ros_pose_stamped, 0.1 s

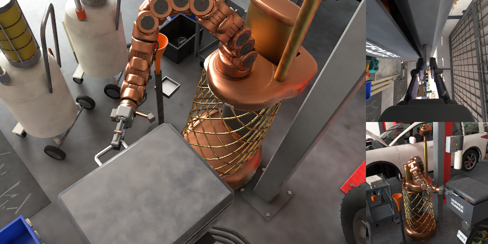R 709 50 1098, 79 62 -1, 0 2 100, 14. Camera 901 564 2035, -37 -39 -84, -74 67 2
pose: {position: {x: 0.7095, y: 0.0504, z: 1.0976}, orientation: {x: 0.305, y: 0.641, z: 0.632, w: 0.312}}
gripper: {position: 0.0136}

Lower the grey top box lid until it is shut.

pose: {position: {x: 0.7095, y: 0.0512, z: 1.0893}, orientation: {x: 0.309, y: 0.636, z: 0.636, w: 0.309}}
gripper: {position: 0.0001}
